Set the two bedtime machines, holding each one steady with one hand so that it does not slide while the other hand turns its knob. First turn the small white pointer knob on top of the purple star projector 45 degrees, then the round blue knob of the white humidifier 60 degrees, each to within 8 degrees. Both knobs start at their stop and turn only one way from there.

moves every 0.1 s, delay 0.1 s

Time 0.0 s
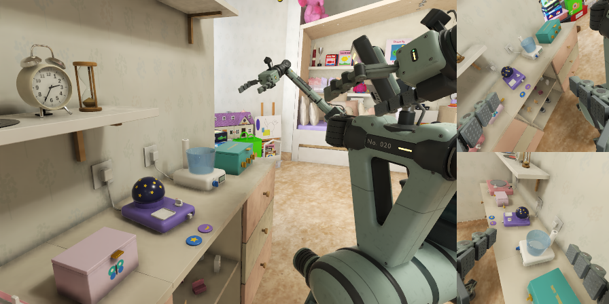C515 R523512553428543446441502580116e627543565 L556512377459547578591524533116e611558301

hold
R500502500 L500502500
R500508500e500508500 L500508500e500508500
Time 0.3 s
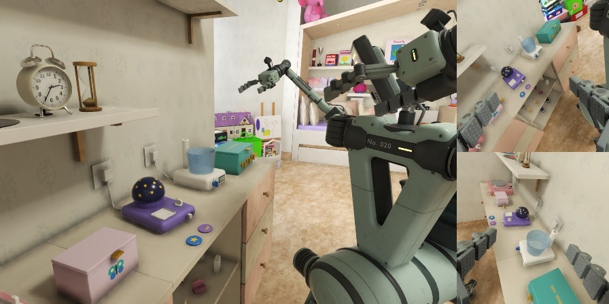C515 R523513553428543446441503580116e627543565 L556512377459547578591524533116e612558301

R500515500e500516500 L500515500e499516500
R500522500e500522500 L500522500e500522500
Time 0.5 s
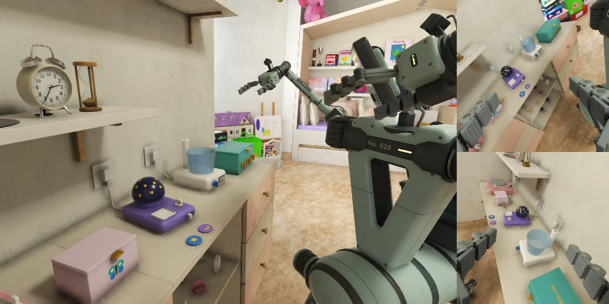C515 R523516553428543446441502581116e627546565 L556516377459547578591524533116e612562301

R500526500e501524500 L500526500e502525500
R500526500e502524499 L500526500e503525500
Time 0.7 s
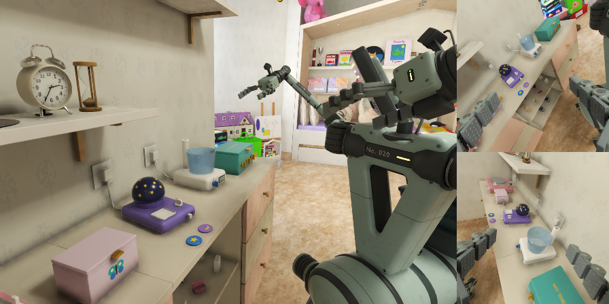C515 R523522553428543446441502580116e628552565 L556521377459547578591524533116e612567301

R500521500e501520500 L500521500e501520500
R500519500e500519500 L500519500e500519500
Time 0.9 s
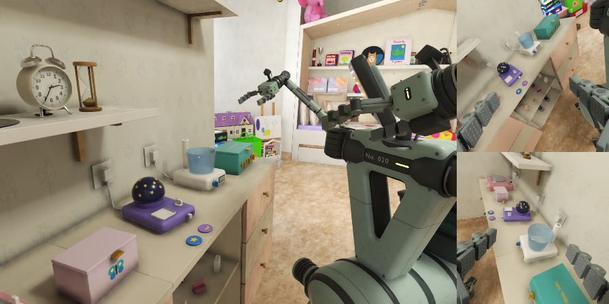C515 R523527553428543446441503580116e628556565 L556526377459547578591524534116e612572301

R500519500e500519500 L500519500e500519500
R500518500e499518500 L500518500e499518500
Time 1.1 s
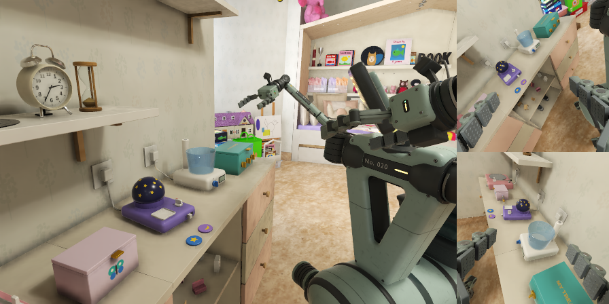C515 R523531553428543446441503580116e628561565 L556531377459547578591524534116e612576301

R500519500e499519500 L500519500e499519500
R500519500e499520500 L500520500e499520500
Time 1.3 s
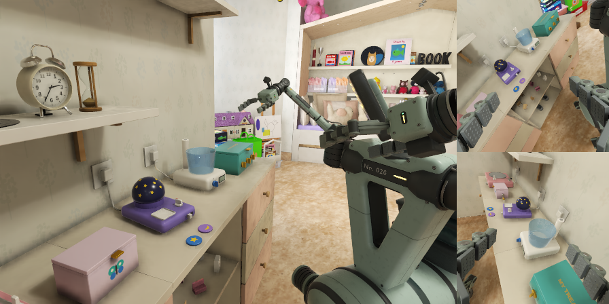C515 R523535553428543446441502580116e628565565 L556535377459547578591524533116e612581301

R500516500e498518501 L500516500e497517500
R500509500e498512501 L500509500e497510500
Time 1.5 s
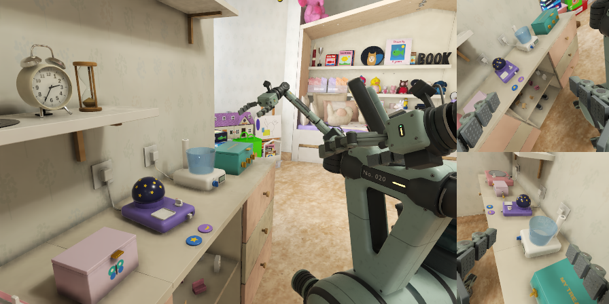C515 R523539553428543446441502580116e628569565 L556539377459547578591524533116e612585301

hold
hold
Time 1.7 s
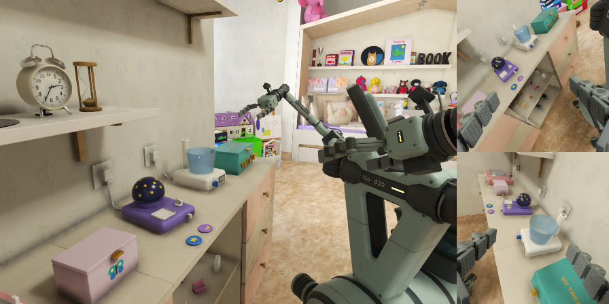C515 R523540553428543446441502580116e627570565 L556539377459547578591524533116e611585301

L500500500
hold
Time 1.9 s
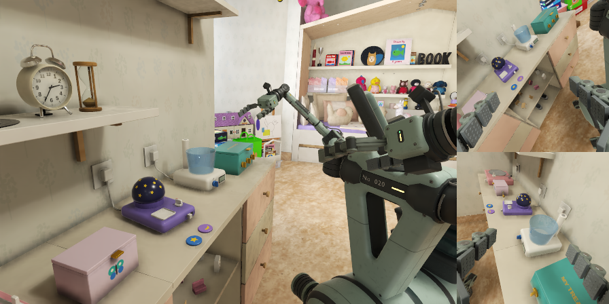C515 R523540553428543446441502580116e627570565 L556539377459547578591524533116e611585301

hold
R493505492501498499483 L491504508500498499486
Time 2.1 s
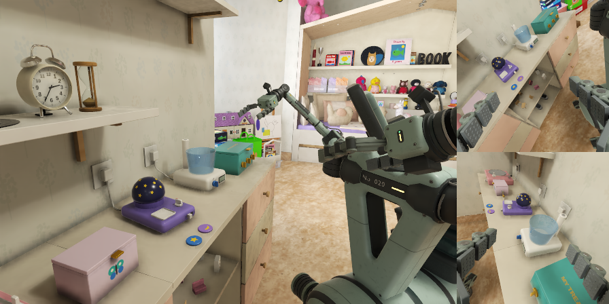C515 R523540553428543446441502580116e627570565 L556539377459547578591524533116e611585301

R485511484502496498467 L481507516500496498472
R476516475503494496500 L472511524499494496500
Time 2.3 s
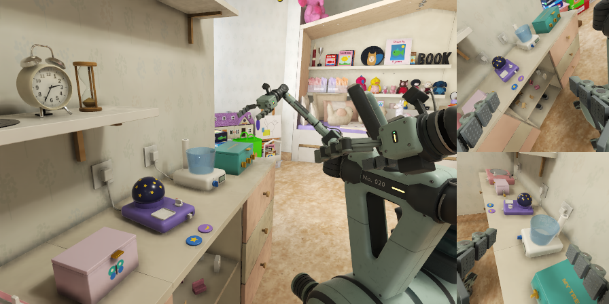C515 R520542550430545444438502579116e625570566 L552541380457548577590523536116e609585302

R471518469504493495460 L466513528499492495460
R469520466505493495460 L462515531499491495464
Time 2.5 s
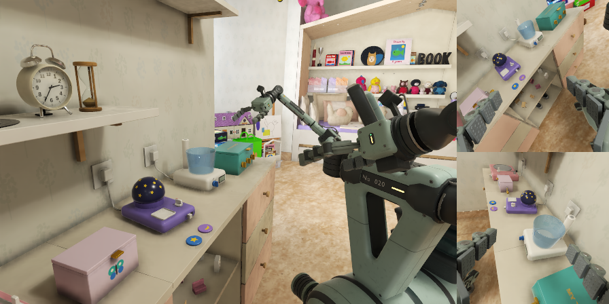C515 R514546543435550442434502575109e620567568 L545544386455550574589520541099e603583304

R470519466505494496460 L463516531499491496462
R471518466506494496460 L464516531499491496500
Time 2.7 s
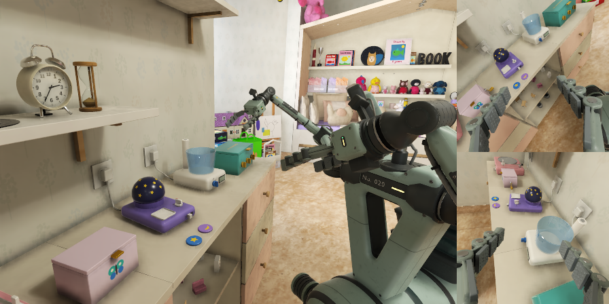C515 R507550536440554441431502572083e614565569 L536547393452553570587517546070e597581307

R470518465506494495460 L463516531500491496477
R470518465506494495465 L463516531500491496500
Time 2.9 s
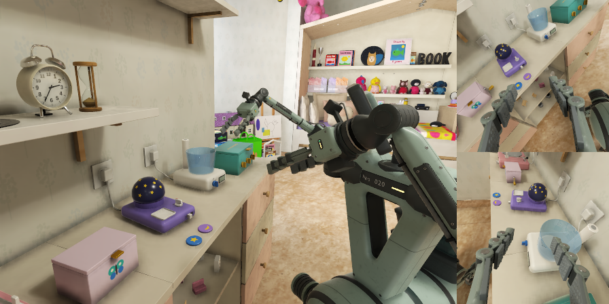C515 R500554528445559441427501569053e606562570 L528551400450555567584514552055e590579311

R471518465506495495463 L463516531500491496478
R471517465507495496500 L463516531499492496500
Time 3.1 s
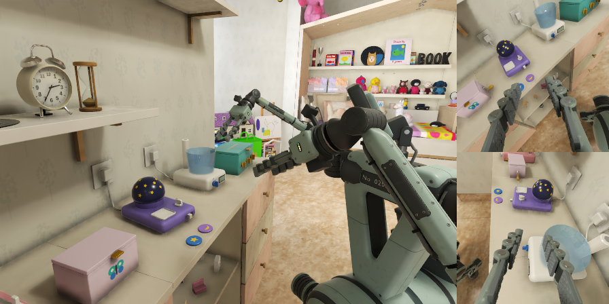C515 R494558520451565442424501566024e597561570 L520554407448557563581511557041e584578316

R471517464507496496476e450505496 L463517531499492496478
R471517463507496495500e444511492 L464518531500492496500
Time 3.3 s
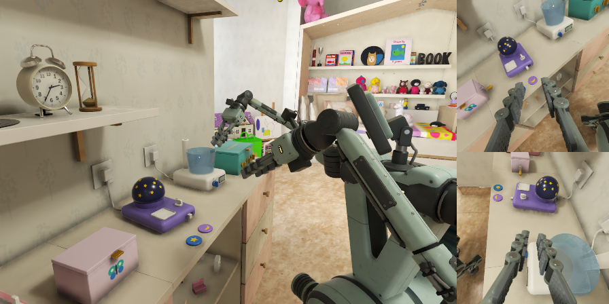C515 R487562512455570444422500563011e585561569 L512558414446560560578509562028e578576321

R471516463508496495500 L464518531500491496500
R472517463508497494500 L463519531499491496500
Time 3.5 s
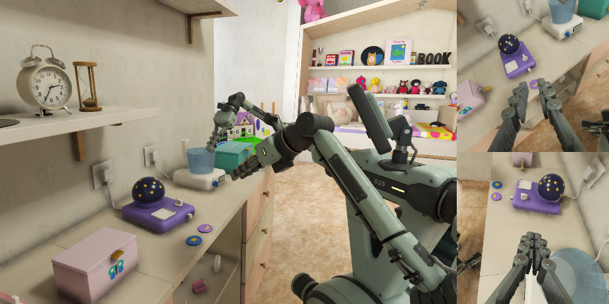C515 R481566504460575447420500560000e571564566 L504562421445562556574507566019e572575327

R472516463508498494500 L464519531499492496500
R472516462509498495500 L464519531500492496500
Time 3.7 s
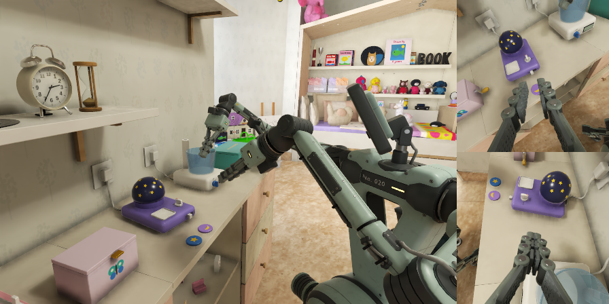C515 R474570496465580451419500559000e556570560 L496566428444564552571505571019e566573335

R472516462509498494500 L464520530500492497500
R473517462510498494500 L465521530499492497500
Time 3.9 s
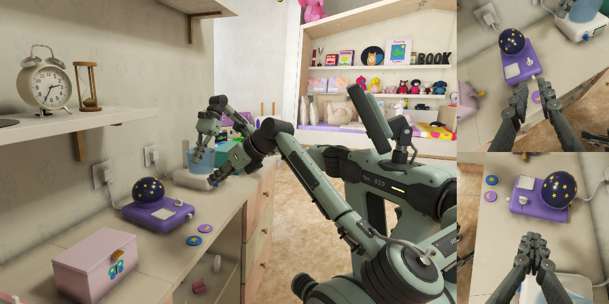C515 R468573488470585456418500557000e542575550 L488571435443566548567503574019e562572342

R474517462510498494500 L466521529499492497500
R477516466509499494500 L469520526500493497500
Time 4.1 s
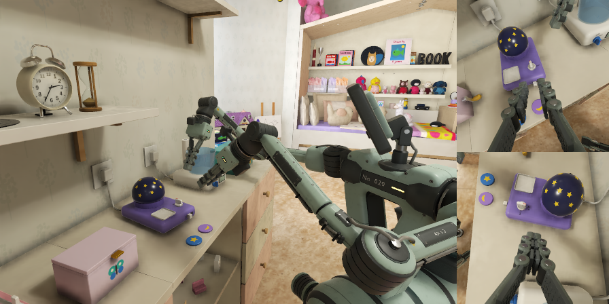C515 R462577479475589463417500556000e532576540 L481575442442569544562502578019e558571351

R480515471508500495500 L473519522500494497500
R486514478506500496500e484493477 L479516517500495498500
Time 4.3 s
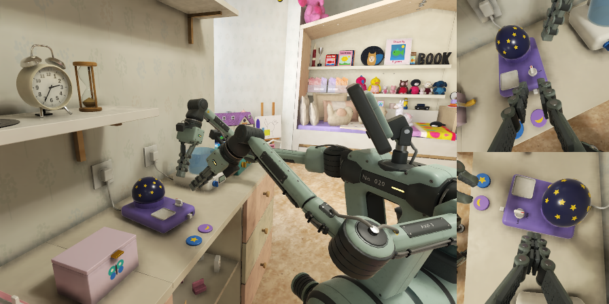C515 R458580472480593468417501555000e525575531 L475579447442570542559501581019e555571358

R491512485505500498500e492489489 L486512512500496499500
R495506494 L493507505
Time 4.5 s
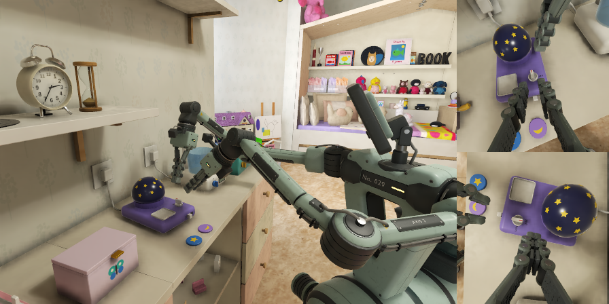C515 R456583469482594472417501555000e523573528 L472582450442571540557500582019e554571362

R498502499500501500500 L497502501
hold
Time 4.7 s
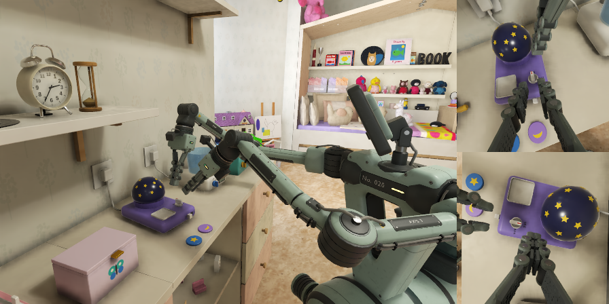C515 R455584468482595473417501556000e523572528 L471583450442571540556500583019e554572363

hold
R500508498 L496507502
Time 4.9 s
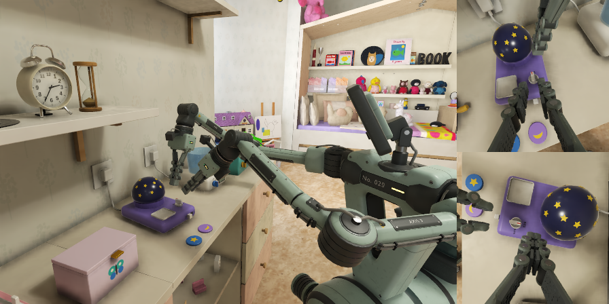C515 R455584468482594472417501556000e523573528 L471583450442571540556500583019e554572363

R499517495 L491514505
R497523495 L487518507
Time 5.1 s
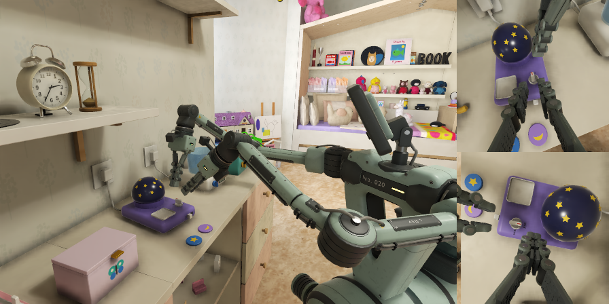C515 R455587467482594472417501556000e523574528 L469586451442571540556500583019e554573364

R498523495 L487518508
R499520496 L489515508
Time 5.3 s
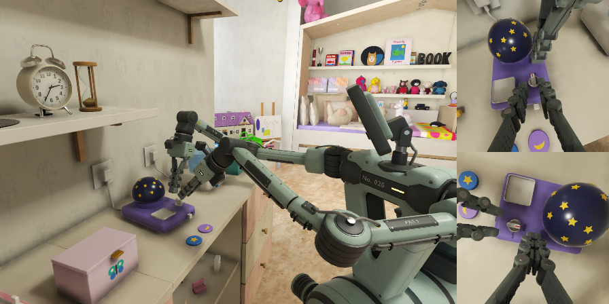C515 R454593466482594472417501556000e524576529 L466590453442571540556500583019e553574367

R499517498 L490512506
R500513500 L493509505
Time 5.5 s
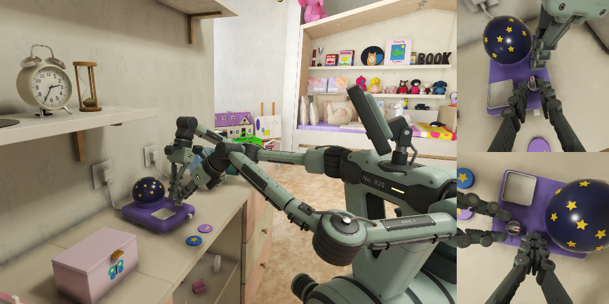C515 R454596466482594472417501556000e524578529 L464592455442571540556500583020e553575369

R500508500 L495506503
R500508500 L497503502
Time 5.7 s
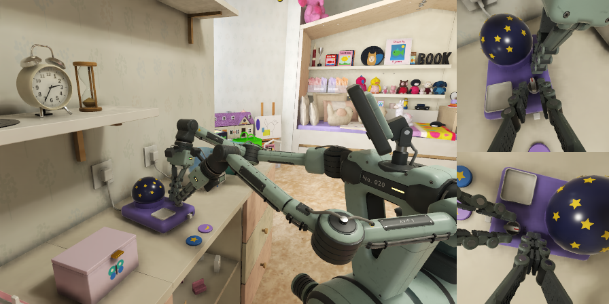C515 R454597466481594472417500556000e525578530 L463594455441571540556500583020e553576370

hold
hold
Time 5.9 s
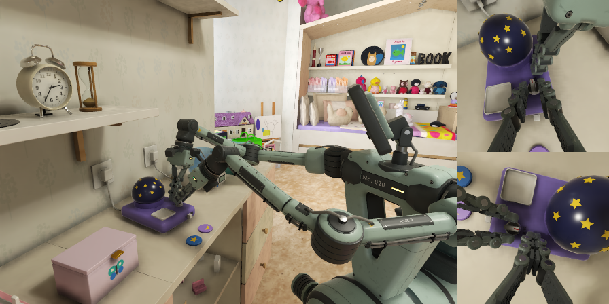C515 R454597466481594472417500556000e525578530 L463594455441571540556500583019e553576371

L500501500500500500481
hold
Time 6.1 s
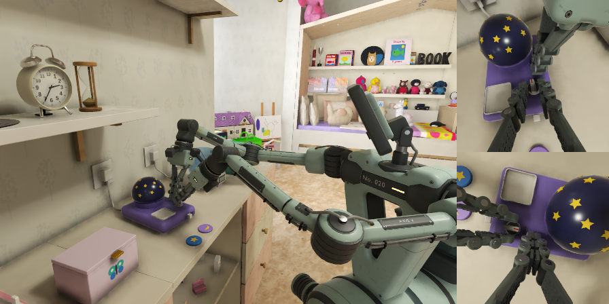C515 R454597466481594472417500556000e525578530 L463594455441571540556500583019e553576370

hold
hold
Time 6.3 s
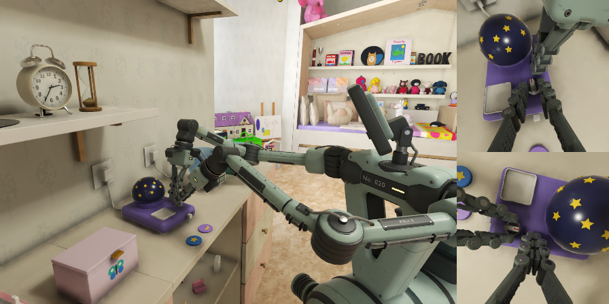C515 R454597466481594472417500556000e525578530 L463594455441571540556500583015e553576370

hold
L499501500
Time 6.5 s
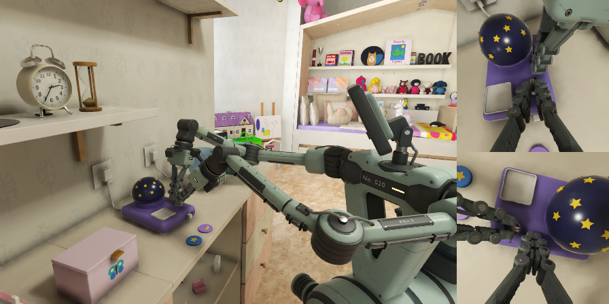C515 R454597466481594472417500556000e525578530 L463594455441571540556500583008e553576370

hold
hold
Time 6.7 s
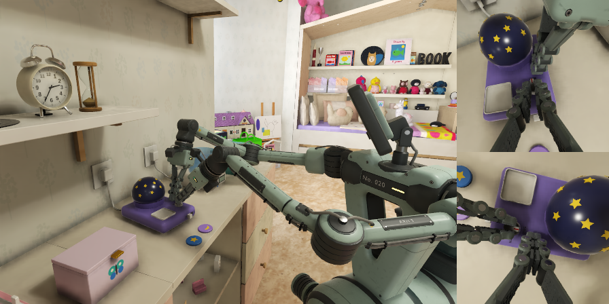C515 R454597466481594472417500556000e525578530 L463594455441571540556500583008e553576370

hold
hold
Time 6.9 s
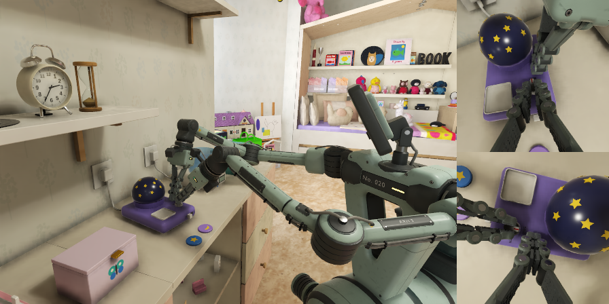C515 R454597466481594472417500556000e525578530 L463594455441571540556500583008e553576370

hold
hold
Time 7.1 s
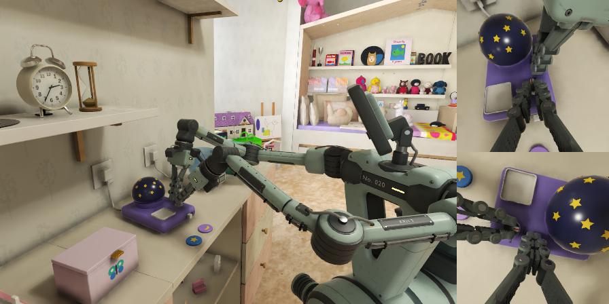C515 R454597466481594472417500556000e525578530 L463594455441571540556500583008e553576370

L498501500
hold
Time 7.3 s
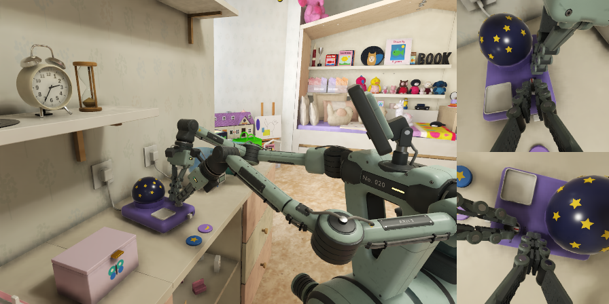C515 R454597466481594472417500556000e525578530 L463594455441571540556500583008e553576370

hold
L498502500499506500500
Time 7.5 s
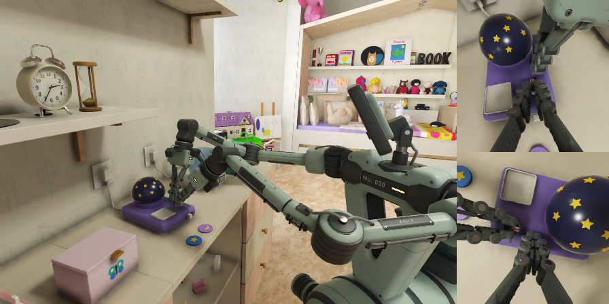C515 R454597466481594472417500556000e525578530 L463594455441571540556500583008e553576370

L497502499497511501500
L497502499496514502500
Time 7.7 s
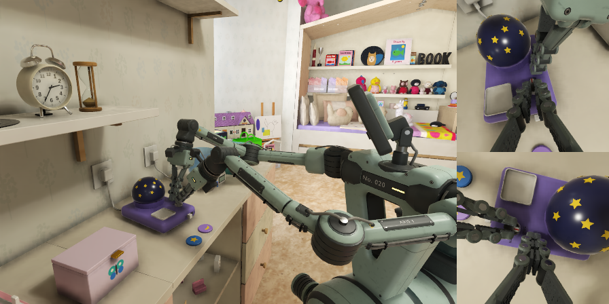C515 R454597466481594472417500556000e525578530 L463594455445571544563501577008e553576370

L497502499496515503500
L497502499496516503500
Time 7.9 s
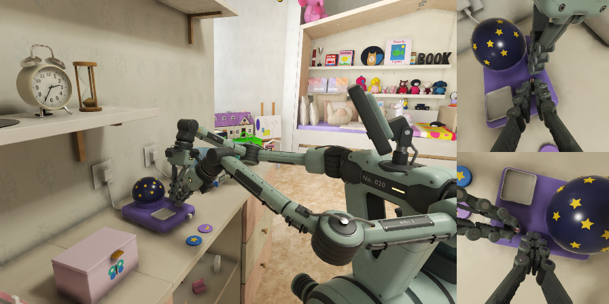C515 R454597466481594472417500556000e525578530 L462594455449571549572504569008e553577370

L497502500495516504500
L498502500495515504500
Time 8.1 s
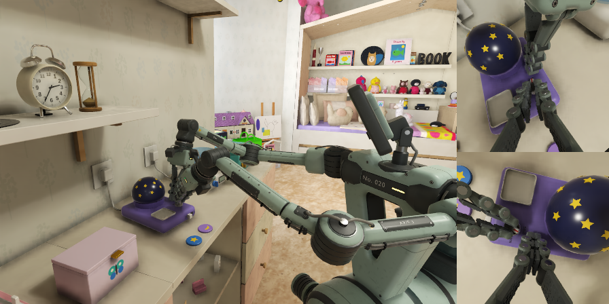C515 R454597466481594472417500556000e525578530 L462594455455571553580506559008e553576371

L498502500495515504500
L498502500495516504500
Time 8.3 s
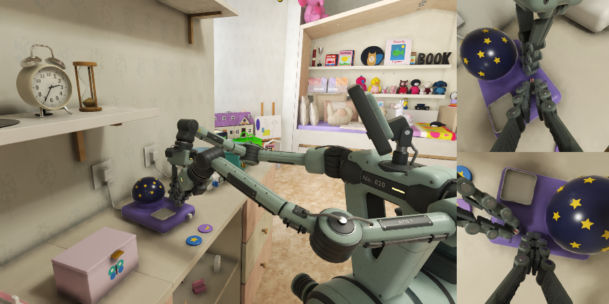C515 R454597466481594472417500556000e525578530 L462594455460572557586509550008e552576373

L498502500495516504500
L498502500494516504500
